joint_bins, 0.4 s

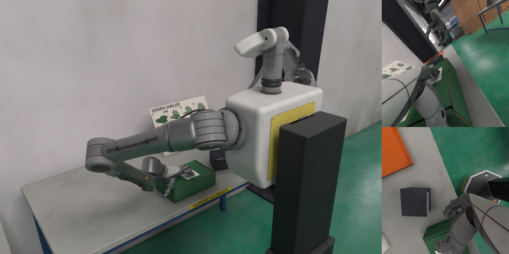R joints 96 64 -126 130 -145 36 84, 495 -224 979, 77 45 -45, -39 -23 -89, 64, tips 12 11 134, 25 91 136, 7 90 135, -12 91 132. L joints 59 51 -106 98 -9 5 66, 510 67 850, 4 -21 -98, -17 96 -21, 104, tips 6 39 115, 25 -142 111, 6 -144 111, -12 -144 108. Torso joints 837. Base. Camera -603 810 1726, 74 -55 -39, -61 -80 -3

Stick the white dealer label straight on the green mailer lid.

128 128 128 128 128 129 128 157 128 128 128 128 128 128 128 128 128 128 128 128 131 139 127 135 128 132 128 255 128 128 128 128 128 128 128 128 128 128 128 128 128 128 128 128
